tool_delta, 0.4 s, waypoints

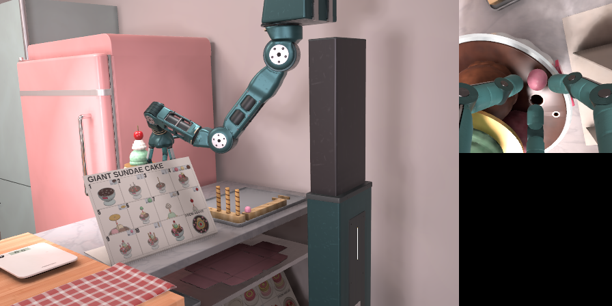R -269 347 1776, -3 99 11, -7 11 -99, 31, tips 0 -24 152, 21 12 153, -21 12 152. Base. Camera 563, -1 16 99, 100 4 0

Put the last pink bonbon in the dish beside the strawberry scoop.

R508483487500500500514t500493500i506503499m494503500 B500500500
